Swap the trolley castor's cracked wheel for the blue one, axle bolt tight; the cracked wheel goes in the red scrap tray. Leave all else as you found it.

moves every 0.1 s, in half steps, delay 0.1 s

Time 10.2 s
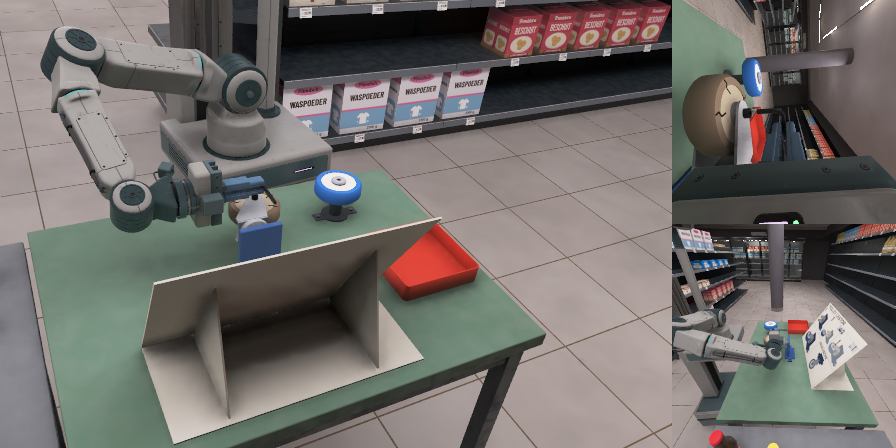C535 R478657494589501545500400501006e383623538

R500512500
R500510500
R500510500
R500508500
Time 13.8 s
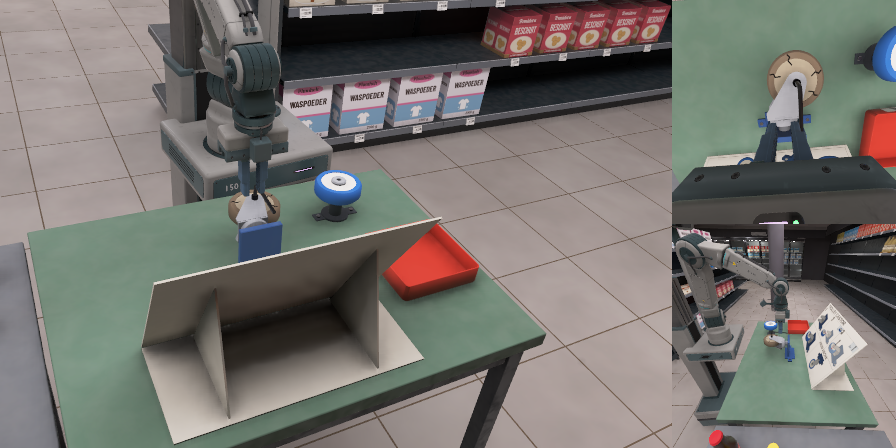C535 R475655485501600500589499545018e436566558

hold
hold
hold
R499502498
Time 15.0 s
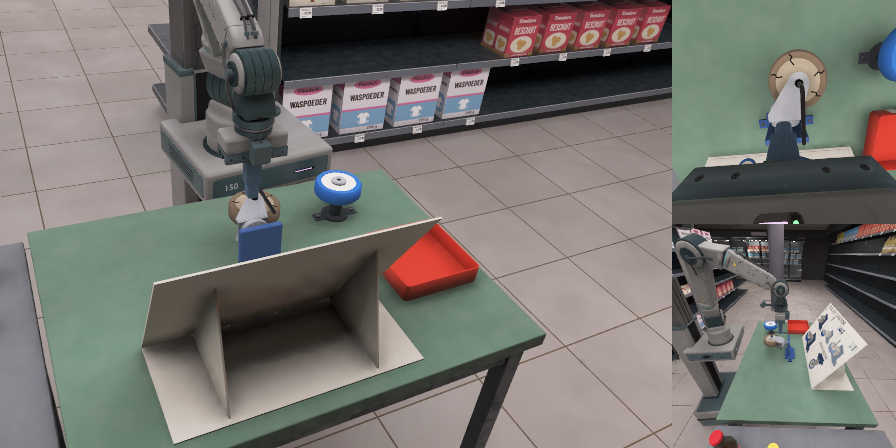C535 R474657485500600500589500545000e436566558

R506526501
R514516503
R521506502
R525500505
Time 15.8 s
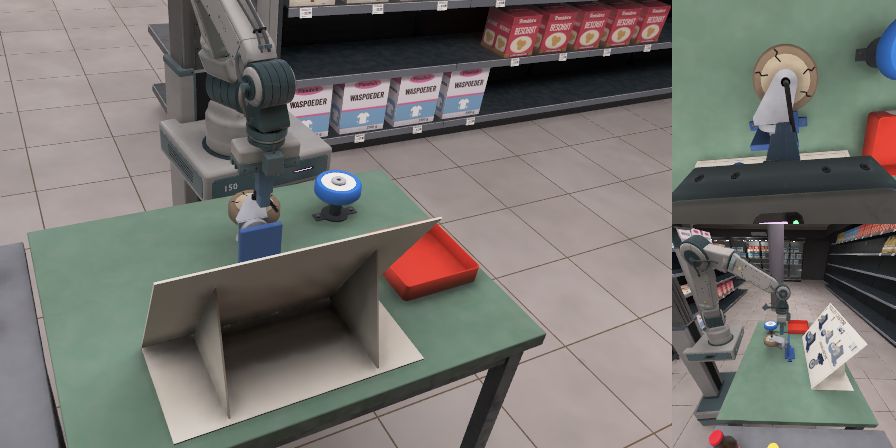C535 R480662486500600500589500545000e437568554

R542500529e520492511
R542500539
R534500549
R504500563
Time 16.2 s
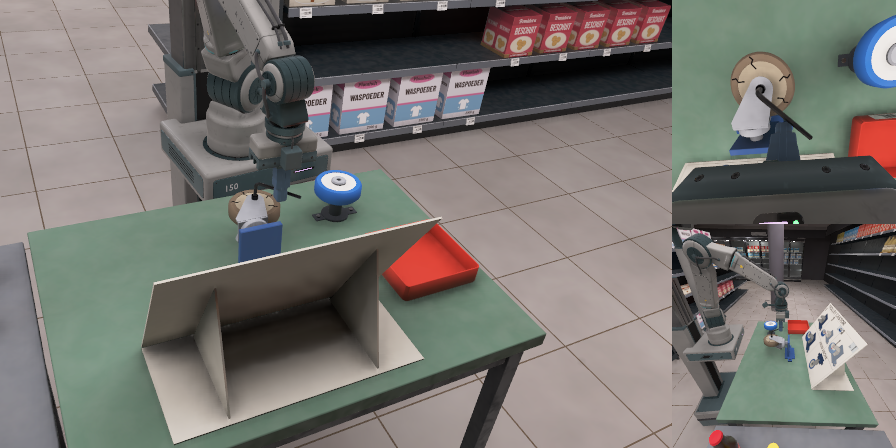C535 R488662493500600500589500545000e441566557

R481498571
R456498570e537468599
R436498559e557472604
R424500531e551484574
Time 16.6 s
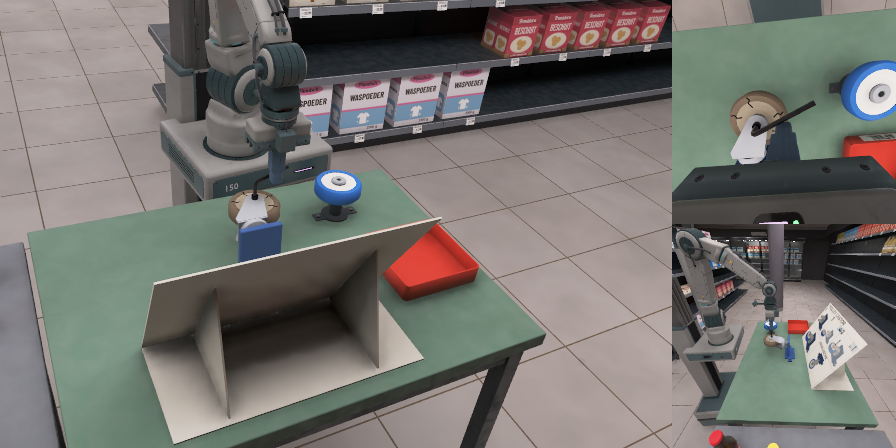C535 R482662508500600500589500545000e446560573

R418500501e519496531
R427500465e464504479
R446500440
R483502422
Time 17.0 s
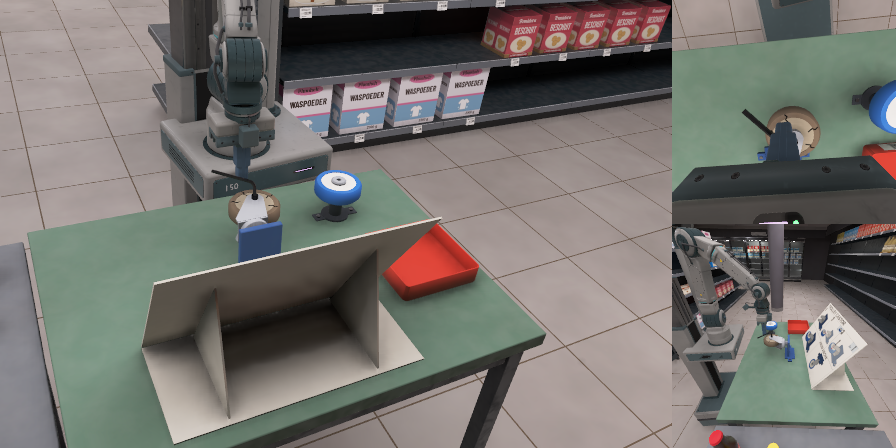C535 R466662506500600500589500545000e450558581

R516500421
R549500437e477528424
R572500460
R581500498
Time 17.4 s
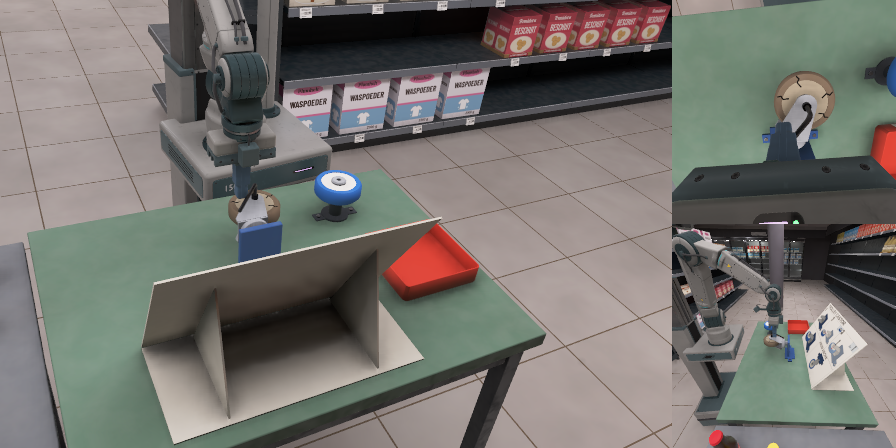C535 R471662491500600501589499545000e436564563

R575498531
R552498561
R525498578e539470570
R484498579e547468596
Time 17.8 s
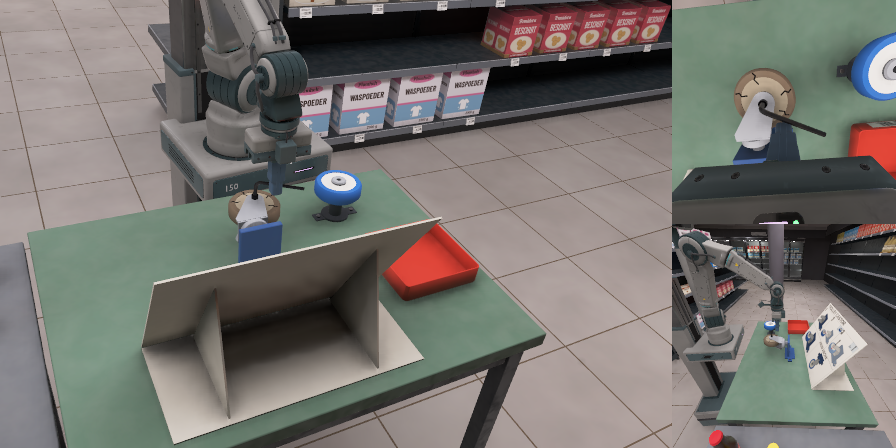C535 R485662499500600500589500545000e441564562

R455498568e557474604
R431500538
R421500506
R426500471
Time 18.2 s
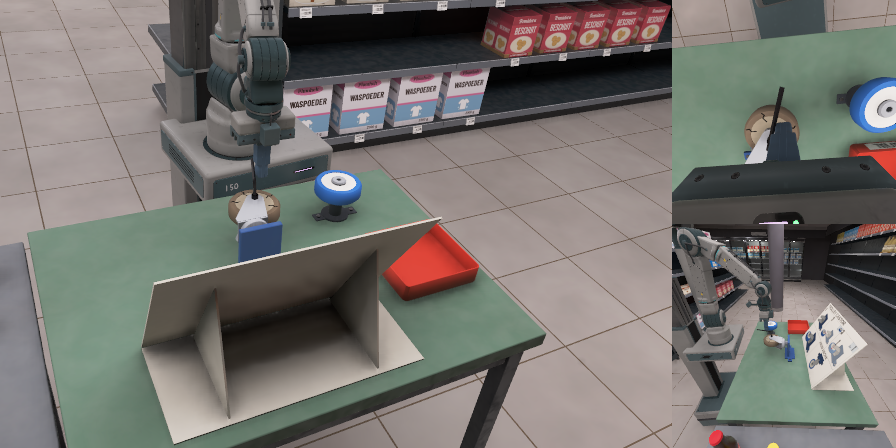C535 R474662510500600500589500545000e452558582

R441500443
R474500423e424520421
R509500418e443528413
R547502434
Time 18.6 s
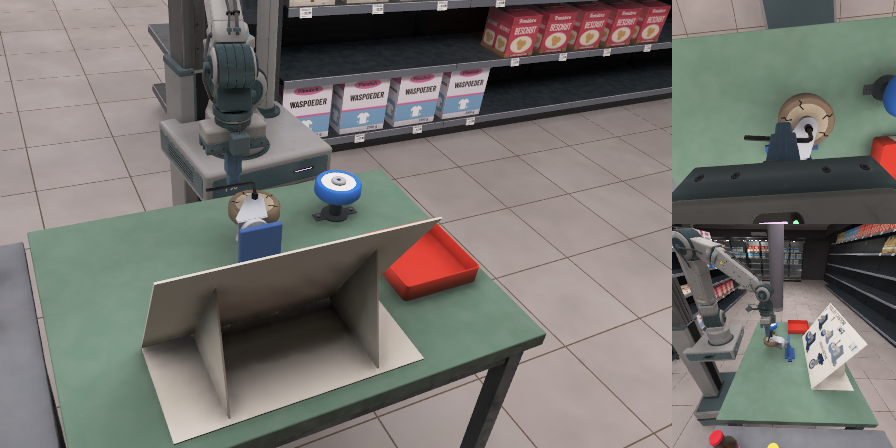C535 R465661497501600500589499545000e441560573

R570500457
R579498491
R577498527
R555500559e535480537
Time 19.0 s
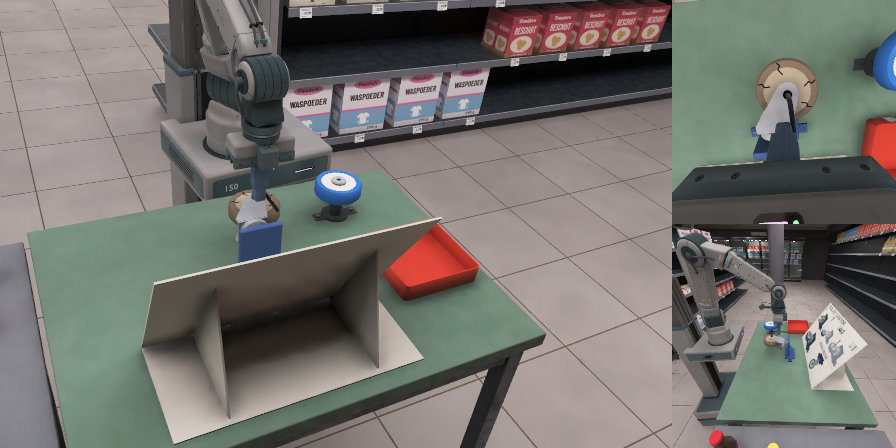C535 R477661490500600500589500545000e438565559

R528498576e541472566
R493498578e543470590
R458498570
R433498544
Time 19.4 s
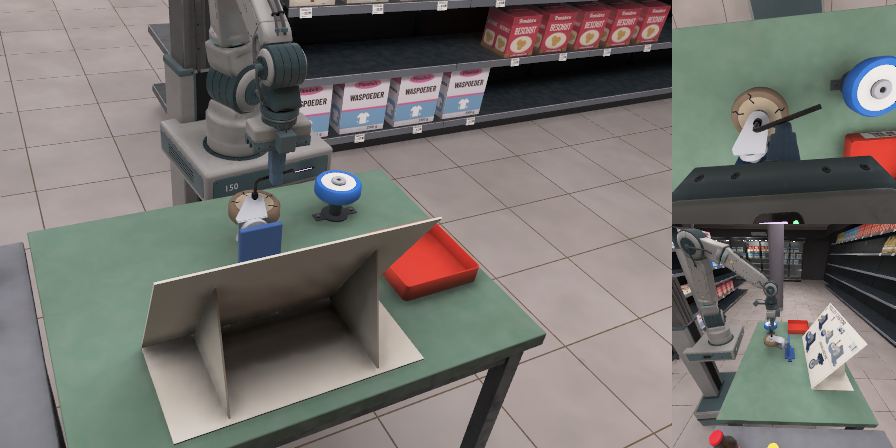C535 R483661507500600500589500545000e446560572

R423500515
R429500486
R446500472
R466500468
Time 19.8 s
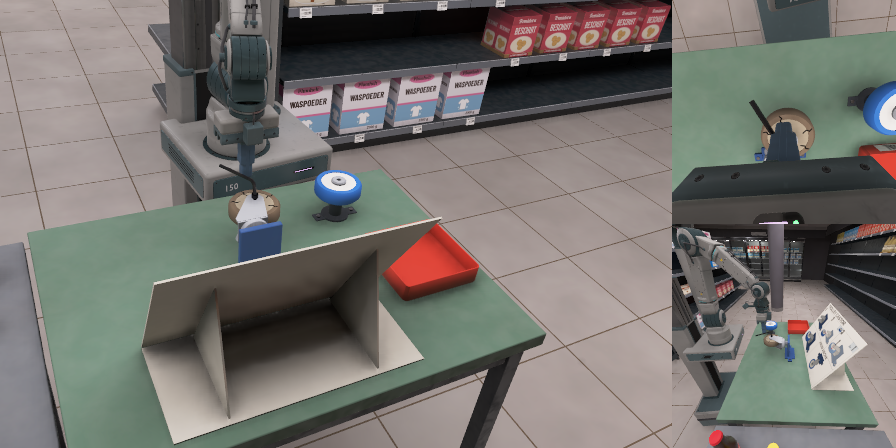C535 R468661508500600500589500545000e453558583

R482500471
R493500483
hold
hold
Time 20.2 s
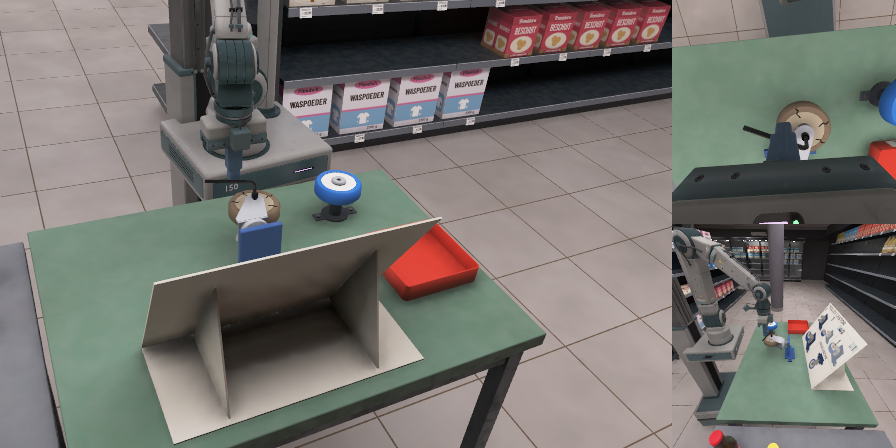C535 R464661503500600500589500545000e445559577

hold
R499500481e489504481
R502500460
R513502445
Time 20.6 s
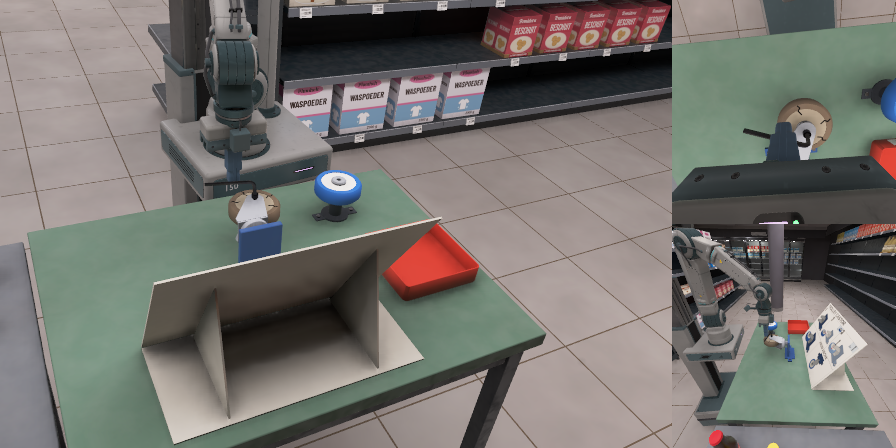C535 R464661501500600500589500545000e444559576

R529502443
R557500456
R578500475e510514454
R581498512e527502486
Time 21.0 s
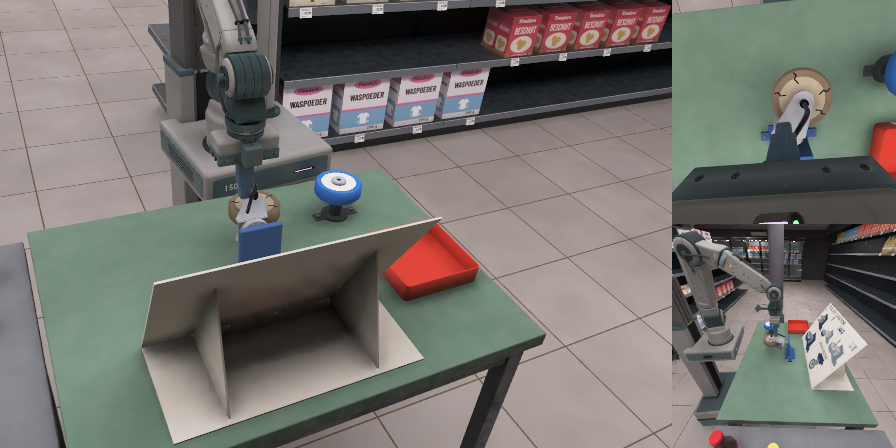C535 R473661490500600501589499545000e437564562

R570498544e532488519
R539498570e535476554
R508498582e539470585
R470498577e548472601
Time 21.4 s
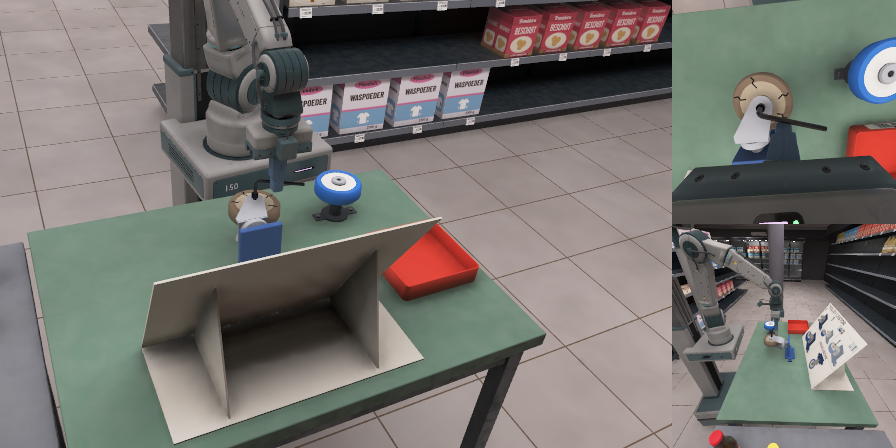C535 R485661501500600500589500545000e444562565

R441498558
R423500522
R419500488
R434500451
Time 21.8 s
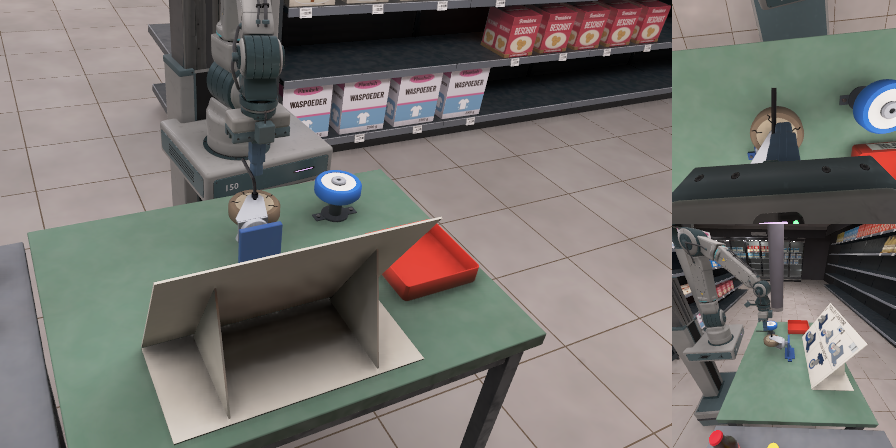C535 R472661510500600500589500545000e454558584

R460500428e424516429
R498502419e434526415
R533502424e455530414
R563500447e484524431
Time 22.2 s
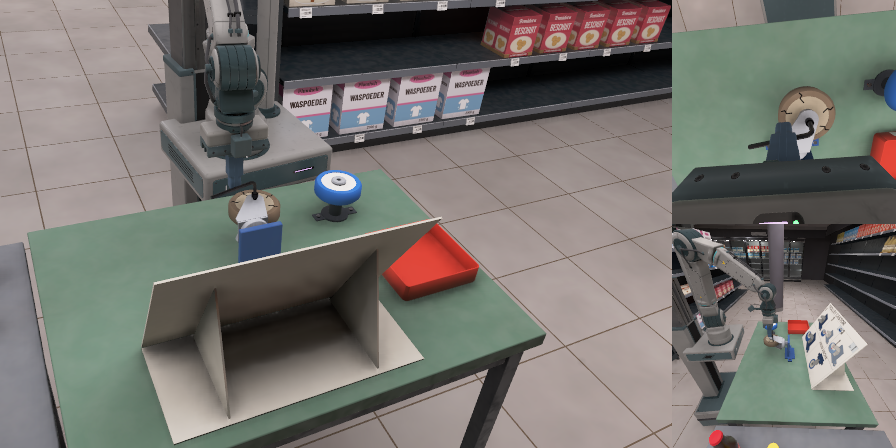C535 R466661495501600501589499545000e441561571

R580500479
R581498519
R564498551
R532498575
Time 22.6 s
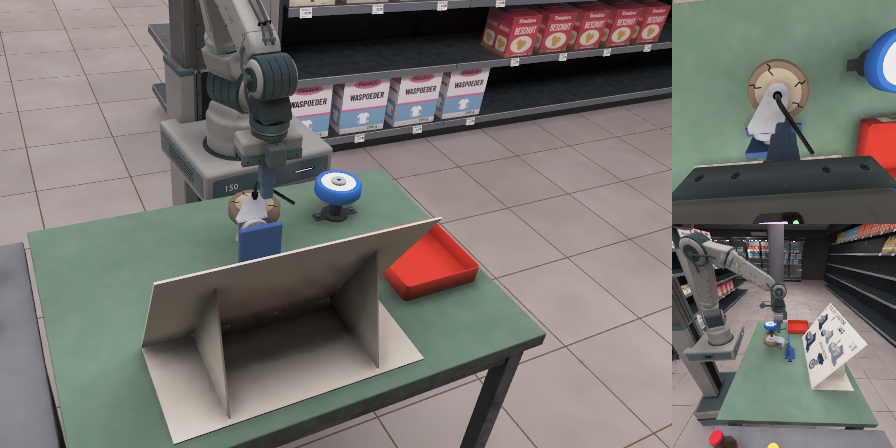C535 R482661493500600500589500545000e441564560

R501498582e546468592
R462498572
R436498552
R420500514
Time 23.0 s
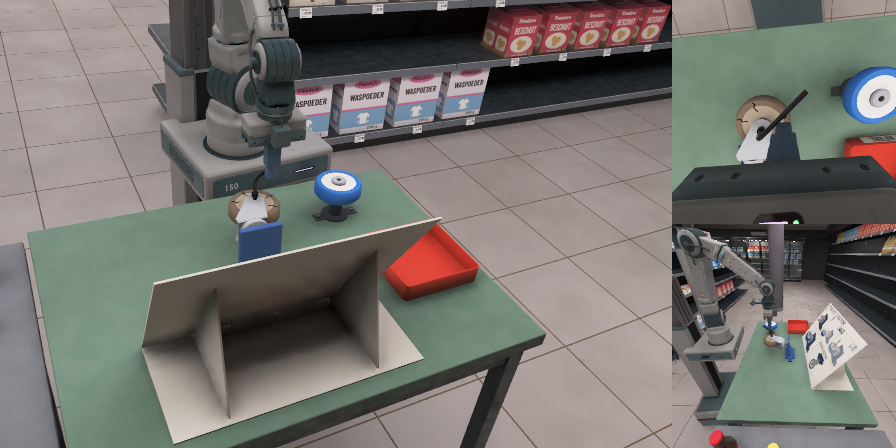C535 R480661509500600500589500545000e450559578

R420500480
R438500446
R468500425e426518425
R505502419e441526414
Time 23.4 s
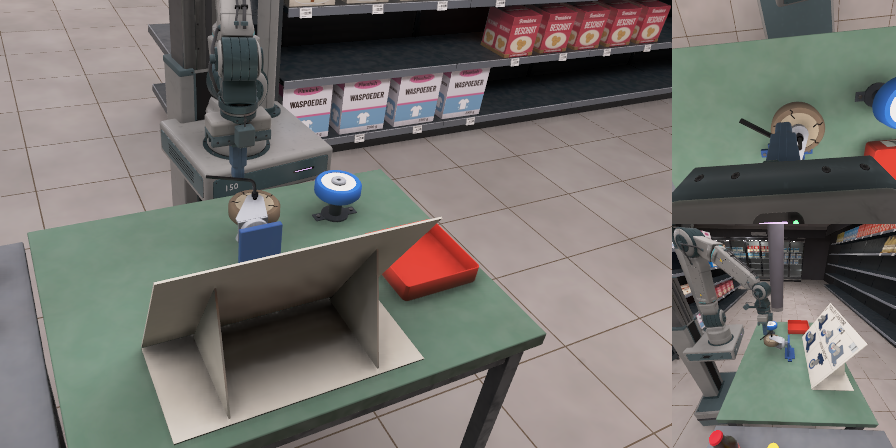C535 R465660503501600500589499545000e448558579

R539502427
R556500451
R560500478
R555498499
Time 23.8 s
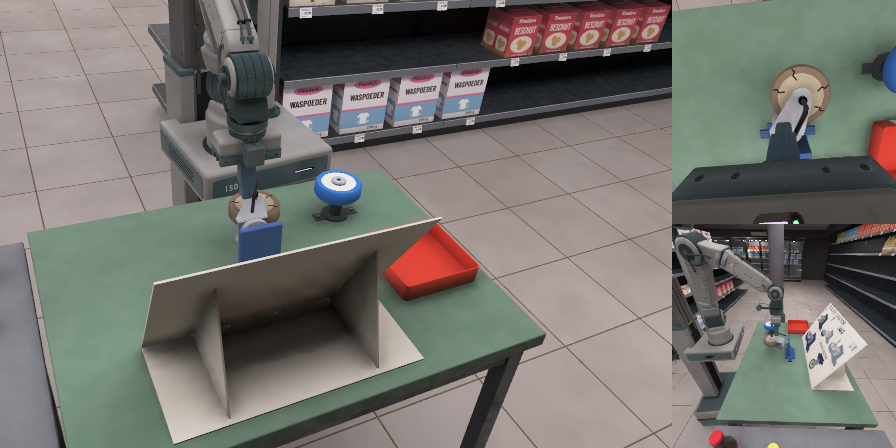C535 R473661489500600501589499545000e439564562

R543498509
R529500514
R519496514500498500500
R506474513500488500500e511488524
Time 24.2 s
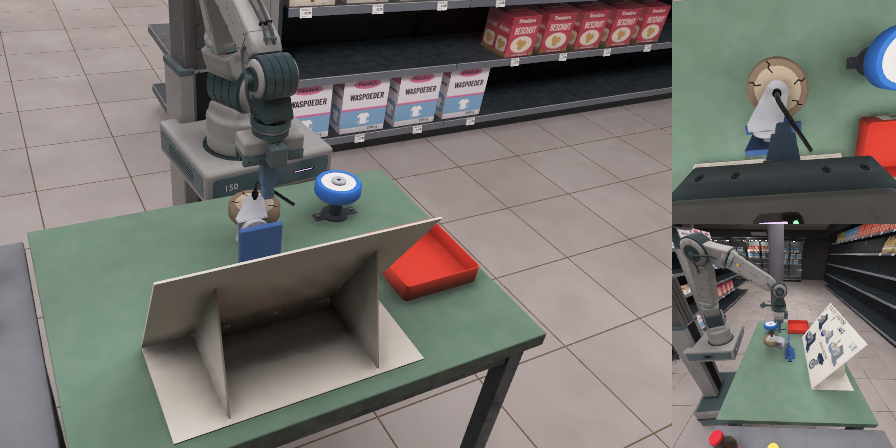C535 R482660491500600500589500545000e441565560

R492456513500476500500e511484541
R479464522499456498500e505484545
R472484529502440499500e502486545
R472494529500438500500
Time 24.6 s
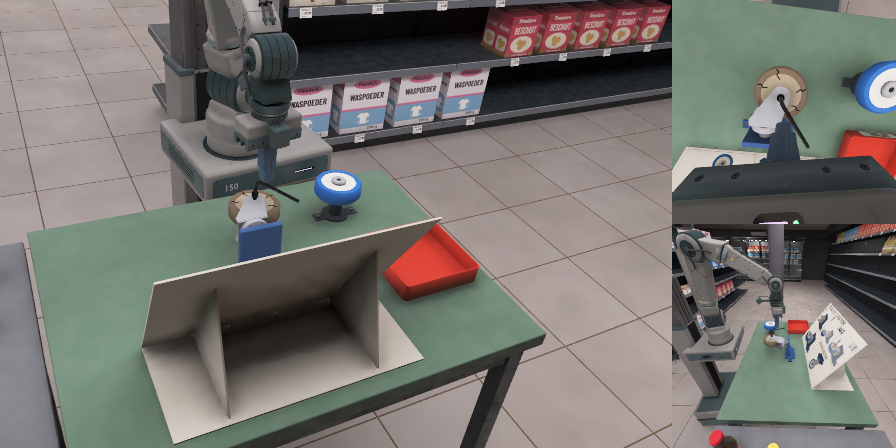C535 R479654495500600500575500566000e443562567

R477494526500444500500
R485496517500464500500
R493500507500484500500
R498500501
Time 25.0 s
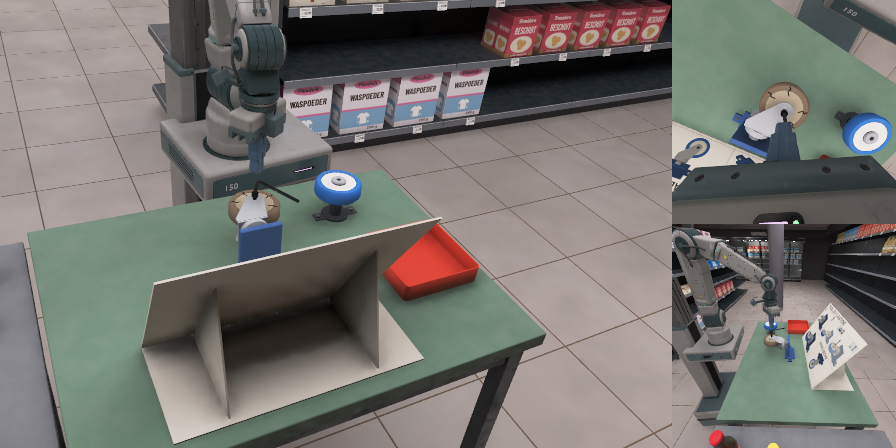C535 R475653500500600500549500587000e444560575

hold
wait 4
R500498500
hold
hold
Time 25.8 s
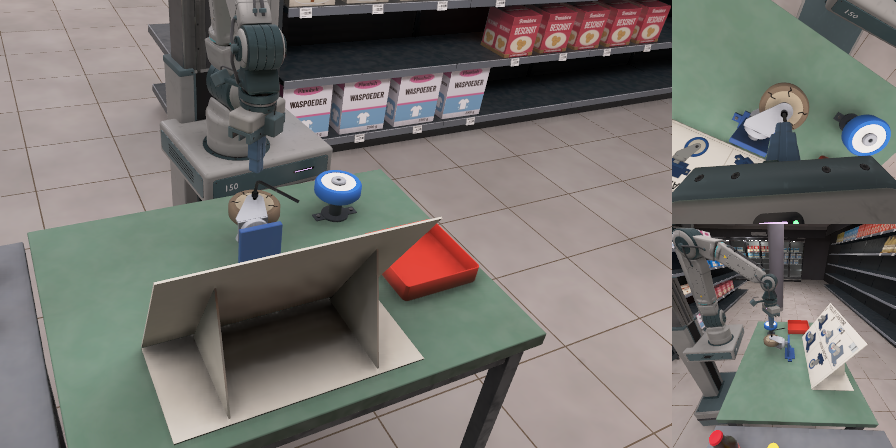C535 R475653500500600500548500588000e444560575

hold
R500522500503498501531
R500546500504498502500
R500556500502500503500
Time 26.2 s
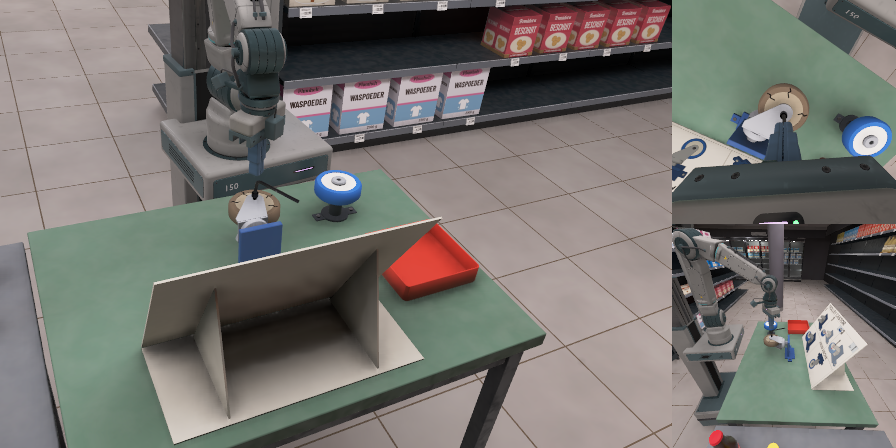C535 R475656500500600501547499588016e443560574

R499552503
R499540503e493508476
R498528501e499506484
R500514500
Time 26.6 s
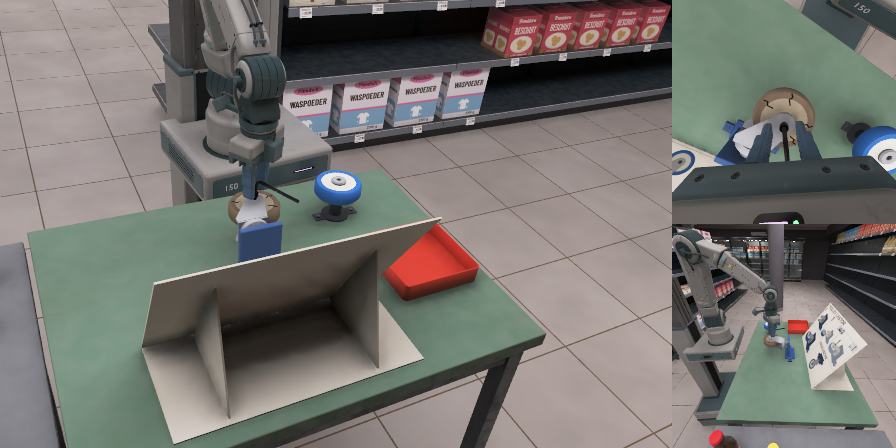C535 R475666500498600502548499588031e439563566

hold
R500500500
hold
R501500502500500500469
hold
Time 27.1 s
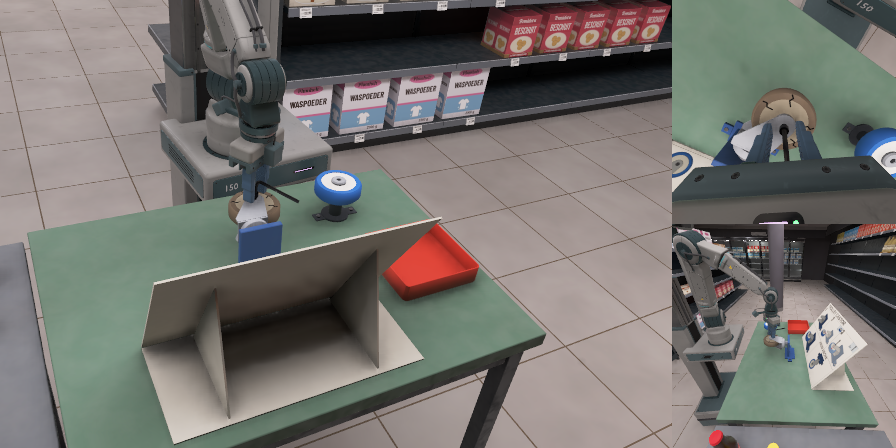C535 R475667500498600501548500588031e438563565

R500500500
hold
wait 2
R500476500
R502448499
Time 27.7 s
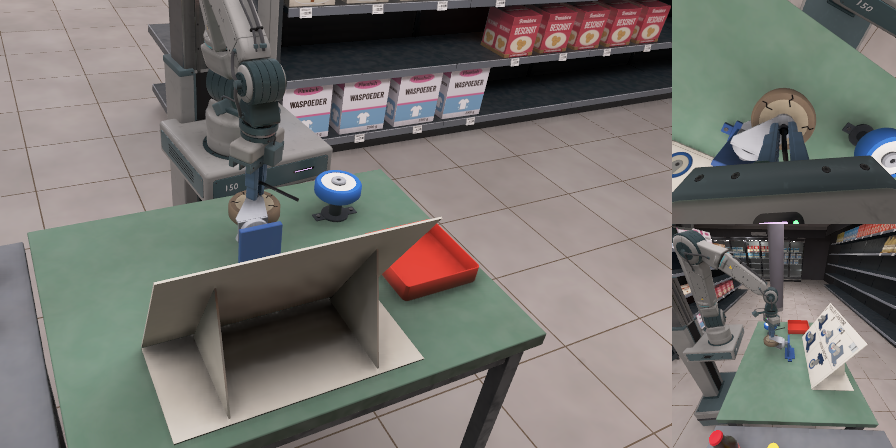C535 R475667500498600501548500588012e438563565

R509420503500504500500
R522408511500508500500e552480561
R554430536500522500500e570482566
R583460557500536500500e575486563
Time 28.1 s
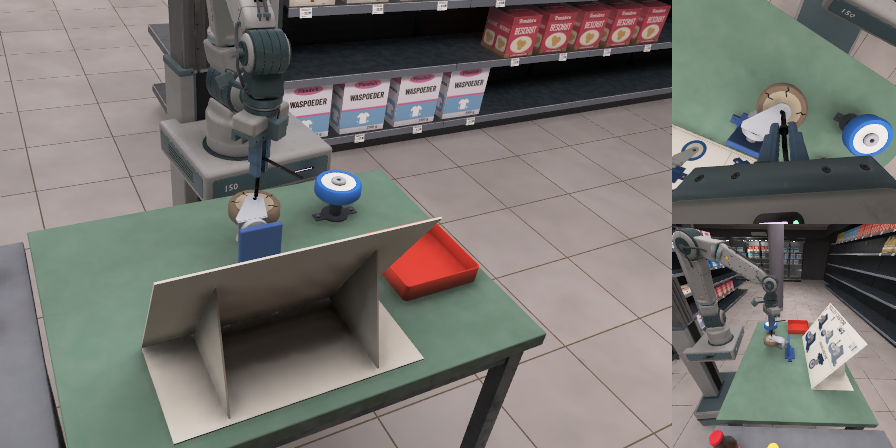C535 R476654501498600501550500587012e445559575

R593484564500540500500e570492559
R597496567499542498500e558498552
R594512566499542498500
R590526564499540498500
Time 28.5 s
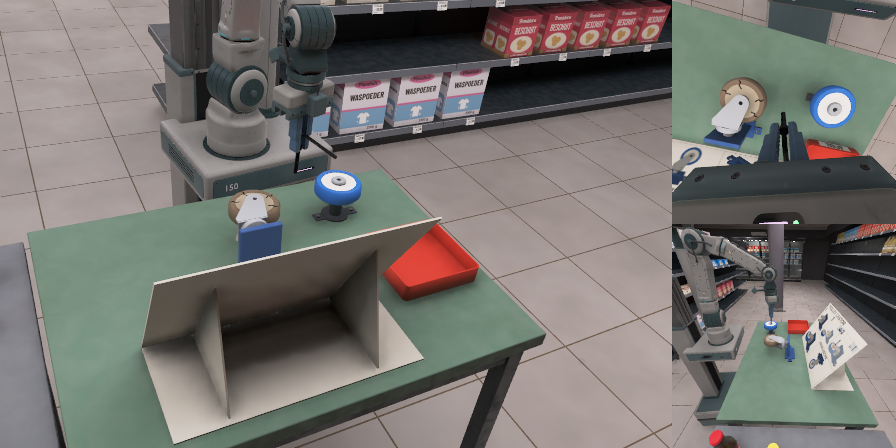C535 R496647515499600501573501568012e461558589

R578536553499534498500e463500457
R563536542501526497500e438504421
R538522523501516497500
R517510510
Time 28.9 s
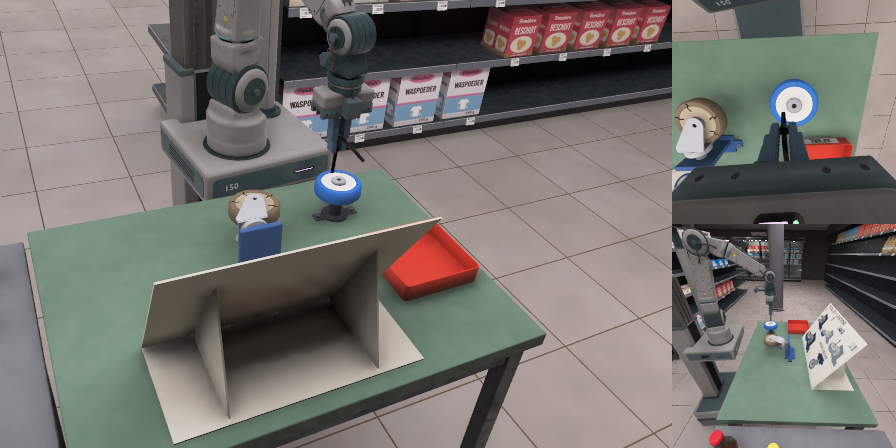C535 R512652526499600500587501550012e456558582

hold
hold
hold
hold
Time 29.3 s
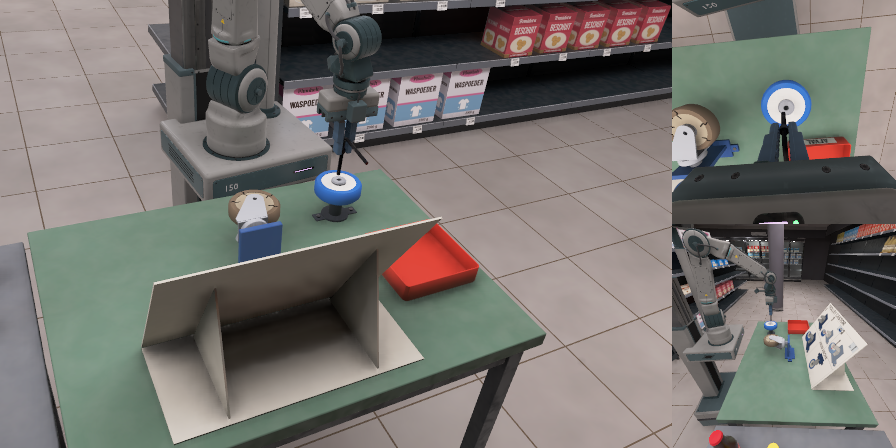C535 R516654528500600500589500545012e455558580

hold
R500500500
R501504502
R501506504499500498500
R502508506
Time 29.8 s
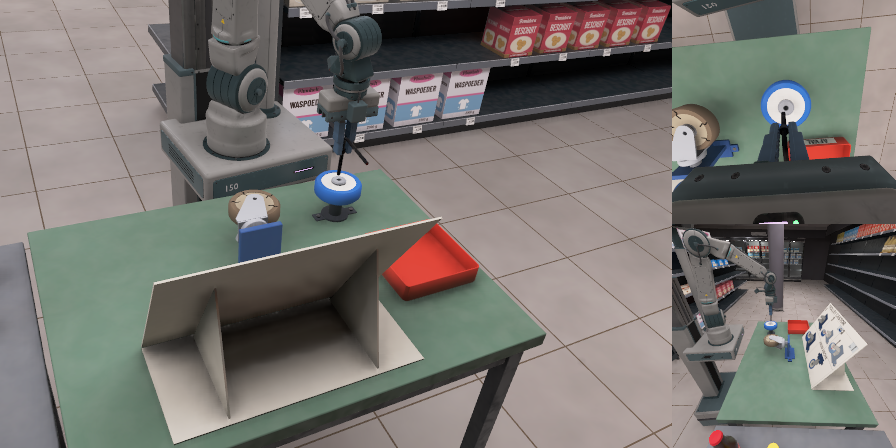C535 R516655528500600500589500545012e455558579

R503508508499500498500
R502510506501500497500
R501510504
R501510502
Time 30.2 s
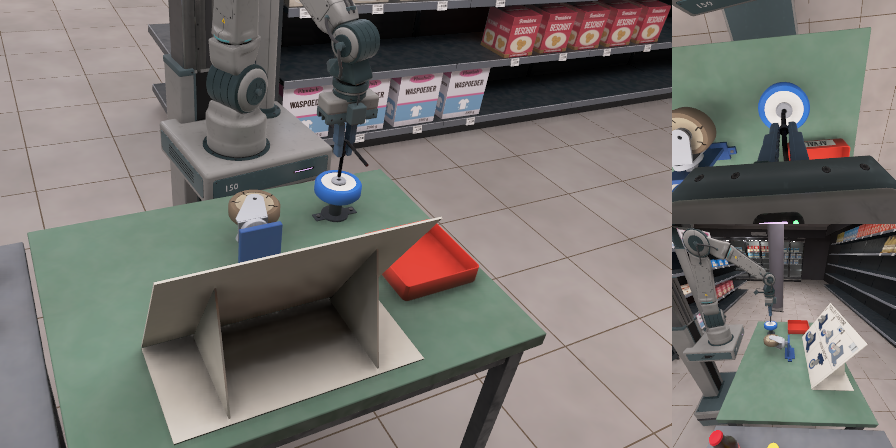C535 R516657530502600500589499545012e456558581

R502510499
R500510500
R500510500
R500512500
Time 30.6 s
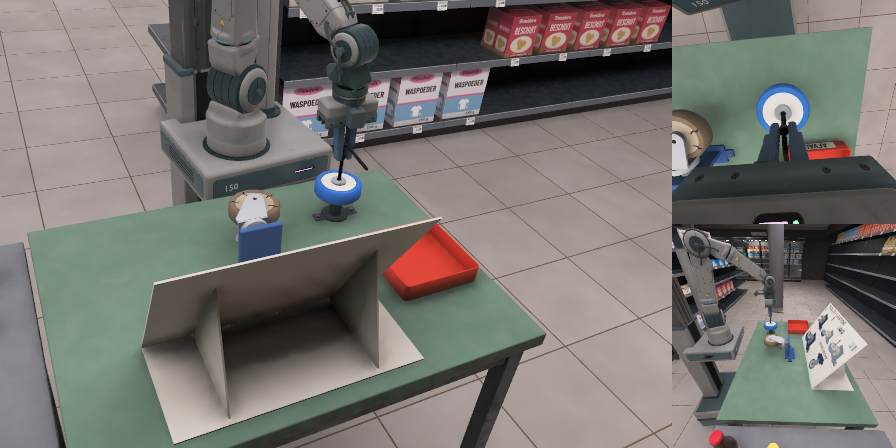C535 R516659530502600500589498545012e454559578

R500512500
R500510500
R500510500
R500512500
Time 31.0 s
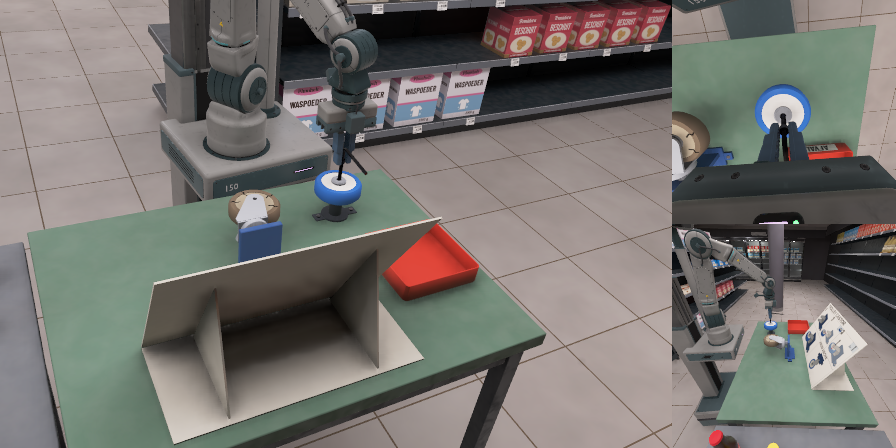C535 R516662530502600500589498545012e453559575

R500510500
R500510500
R500510500
R500512500
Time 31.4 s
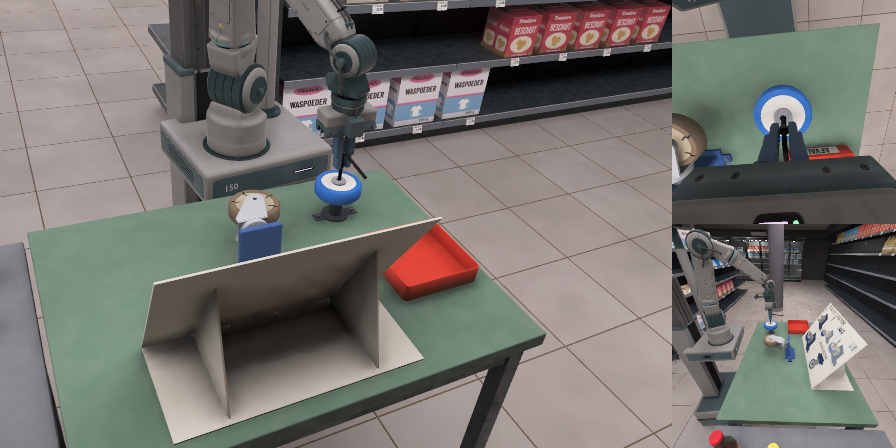C535 R516664530502600500589498545012e453560572

R500510500
R500506500
hold
hold
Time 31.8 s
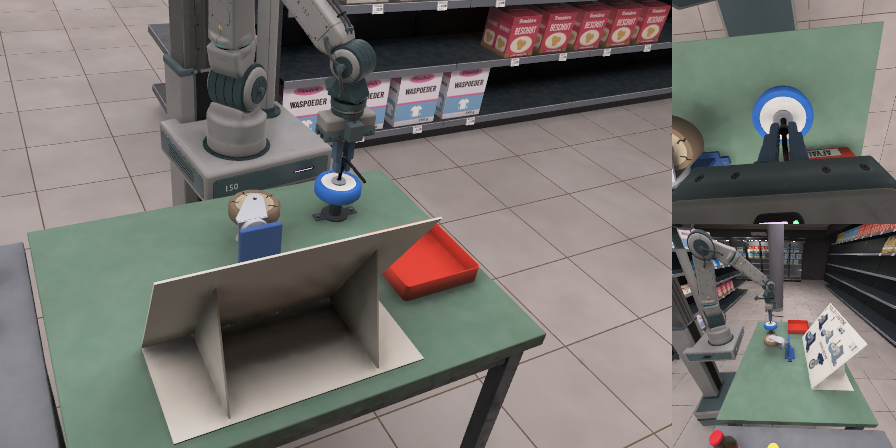C535 R516666530502600500589498545012e452560570

R498500501500500500540
R498500501500500500540
R500500500500500500540
R502500499500500500540
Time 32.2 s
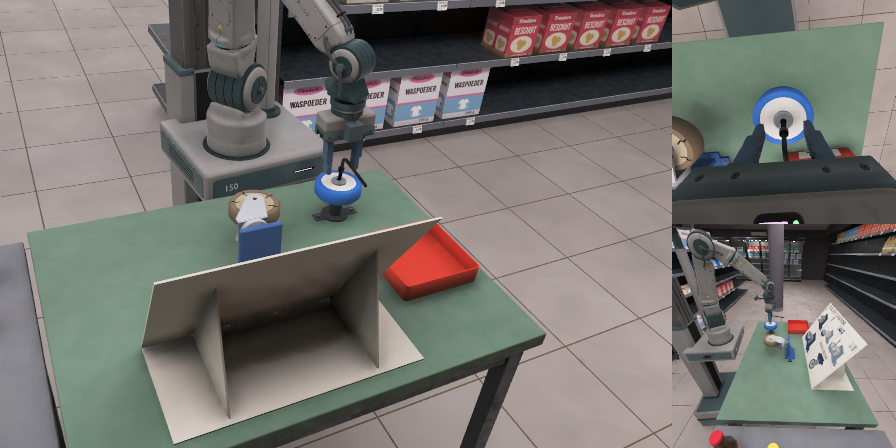C535 R516666530502600500589498545054e452560570

R500500500500500500540
R500500500500500500518
hold
hold
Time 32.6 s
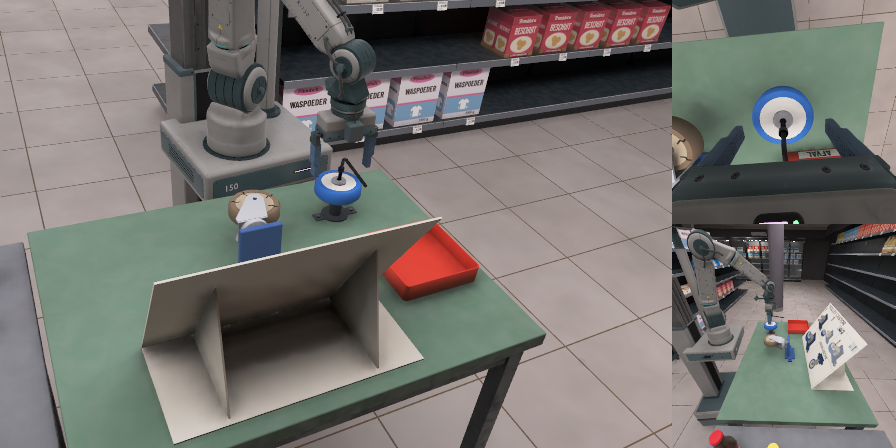C535 R516666530502600500589498545110e452560570

R499480498
R497446499e517484566
R483432490e547482611
R459440472e572490615
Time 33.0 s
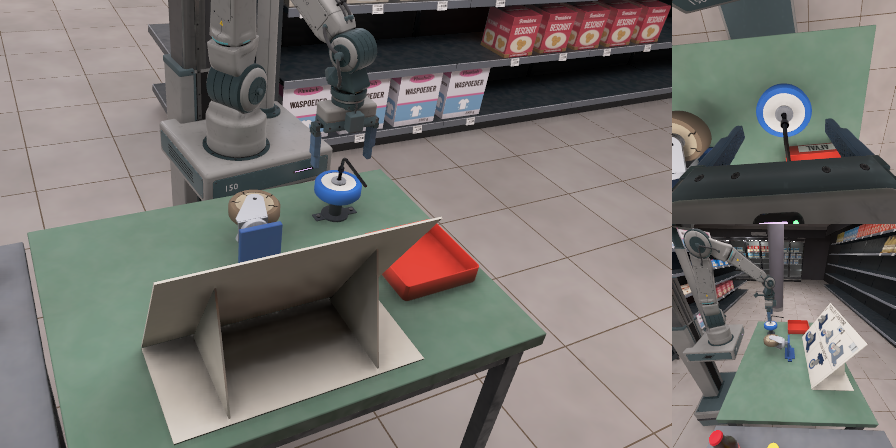C535 R516659530502600500589498545110e454559576

R437454454e559500578
R420472444
R411488438
R408502434501500502500
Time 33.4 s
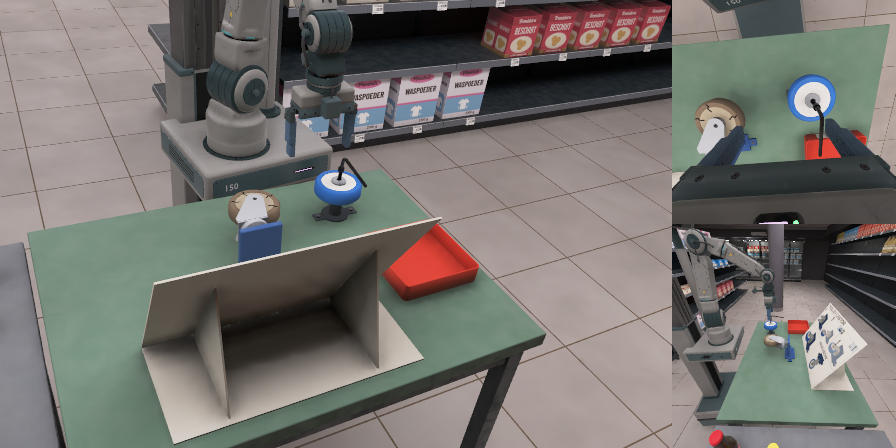C535 R501650519502600500589498545110e464558593

R411518438
R416540442499500503500e422508425
R429556450e423514424
R443560459e438518431
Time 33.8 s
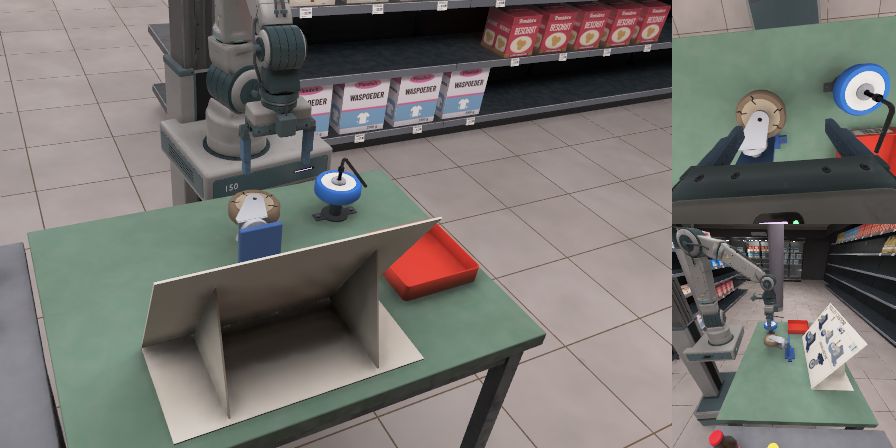C535 R482656506501600500589499545110e451558580

R458548471
R480526485
R495508496
R500500500
